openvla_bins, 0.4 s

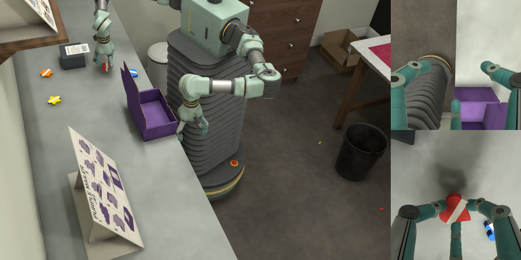R -444 -322 2179, -6 70 72, 99 -6 14, 32, tips 0 -24 146, 21 13 146, -21 12 146. L -26 3 1739, -6 69 72, -60 55 -58, 90, tips 0 53 146, 46 -27 147, -46 -26 147. Base. Camera 2269, 6 -69 -72

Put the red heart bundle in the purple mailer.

128 123 123 128 128 128 27 128 128 128 129 128 129 127 129 128 128 128 128 128 128 128 163 128 128 128 128 128 128 128 128 128 128 128 128
